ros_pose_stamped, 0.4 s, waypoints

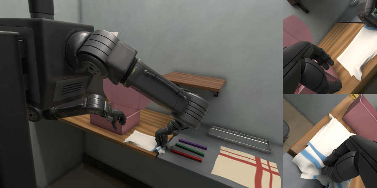R 463 -254 13, 0 0 -100, 0 100 0, 0, tips 13 31 104, 18 42 105, 3 40 105, -10 38 102, -24 39 92. L 375 -58 101, 26 0 -97, -94 22 -26, 33, tips 13 -17 104, 18 -62 105, 3 -62 105, -11 -62 102, -23 -64 92. Base. Camera -299 -541 528, 84 46 -29, 50 -86 7
right_pose: {position: {x: 0.4632, y: -0.2539, z: 0.0126}, orientation: {x: 0.002, y: -1.000, z: 0.000, w: 0.000}}
right_gripper: {position: 0.0000}
right_thumb: {thumb_x: 0.0127, thumb_y: 0.0314, thumb_z: 0.1035}
right_index: {index_x: 0.0178, index_y: 0.0418, index_z: 0.1054}
right_middle: {middle_x: 0.0034, middle_y: 0.0400, middle_z: 0.1051}
right_ring: {ring_x: -0.0105, ring_y: 0.0385, ring_z: 0.1024}
right_little: {little_x: -0.0235, little_y: 0.0395, little_z: 0.0919}
left_pose: {position: {x: 0.3753, y: -0.0583, z: 0.1014}, orientation: {x: -0.620, y: 0.773, z: -0.083, w: 0.103}}
left_gripper: {position: 0.0327}
left_thumb: {thumb_x: 0.0127, thumb_y: -0.0167, thumb_z: 0.1040}
left_index: {index_x: 0.0177, index_y: -0.0622, index_z: 0.1050}
left_middle: {middle_x: 0.0033, middle_y: -0.0618, middle_z: 0.1051}
left_ring: {ring_x: -0.0107, ring_y: -0.0618, ring_z: 0.1024}
left_little: {little_x: -0.0232, little_y: -0.0635, little_z: 0.0918}
base: {forward: 0.0000, left: 0.0000, turn_left: 0.000}

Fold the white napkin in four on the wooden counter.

right_pose: {position: {x: 0.4617, y: -0.2513, z: 0.0224}, orientation: {x: 0.002, y: -1.000, z: 0.000, w: 0.001}}
right_thumb: {thumb_x: 0.0188, thumb_y: 0.0710, thumb_z: 0.0776}
right_index: {index_x: 0.0148, index_y: 0.0168, index_z: 0.0904}
right_middle: {middle_x: 0.0045, middle_y: 0.0268, middle_z: 0.0979}
right_ring: {ring_x: -0.0104, ring_y: 0.0391, ring_z: 0.1023}
right_little: {little_x: -0.0234, little_y: 0.0402, little_z: 0.0919}
left_pose: {position: {x: 0.3755, y: -0.0587, z: 0.1013}, orientation: {x: -0.620, y: 0.773, z: -0.082, w: 0.103}}
left_gripper: {position: 0.0326}
left_thumb: {thumb_x: 0.0126, thumb_y: -0.0161, thumb_z: 0.1040}
left_index: {index_x: 0.0173, index_y: -0.0625, index_z: 0.1051}
left_middle: {middle_x: 0.0032, middle_y: -0.0617, middle_z: 0.1051}
left_ring: {ring_x: -0.0108, ring_y: -0.0626, ring_z: 0.1028}
left_little: {little_x: -0.0239, little_y: -0.0634, little_z: 0.0916}
base: {forward: -0.0001, left: 0.0000, turn_left: 0.000}
